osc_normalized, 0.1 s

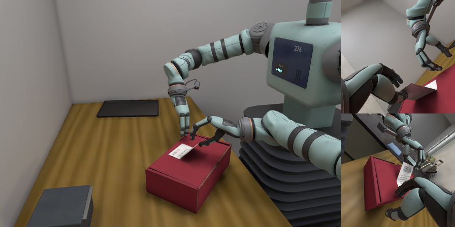R 440 -2 102, 0 0 -100, 8 100 0, 40, tips 13 13 105, 18 65 106, 4 66 106. L 431 134 141, 68 -22 -70, -67 22 -71, 20, tips 12 -22 104, 18 -54 105, 3 -55 106. Base. Camera 620 701 481, -18 -90 -40, -98 19 0

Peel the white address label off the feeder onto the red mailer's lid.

[-0.040, 0.001, -0.037, 0.000, 0.000, 0.000, 0.00, 0.000, 0.000, 0.000, 0.000, 0.000, 0.000, 0.000, 0.000, 0.000, 0.000, 0.001, 0.006, 0.000, 0.000, 0.000, 0.51, 0.000, 0.000, 0.000, 0.000, 0.000, 0.000, 0.000, 0.000, 0.000, 0.000, 0.000, 0.000]
